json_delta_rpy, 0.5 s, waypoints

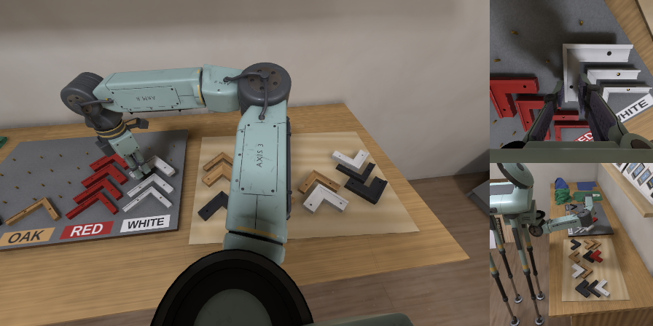R 642 259 63, 0 0 -100, -72 -69 0, 23. Base. Head -8 50. Camera 232 -11 525, 64 -9 -77, -14 -99 0

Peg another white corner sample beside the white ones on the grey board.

{"arm": {"position": {"x": -0.2, "y": 0.1, "z": -5.8}, "grip": 0.11}, "base": {"forward": 0.0, "left": 0.1, "turn_left": 0.0}, "head": {"pan": 0.1, "tilt": 0.0}}
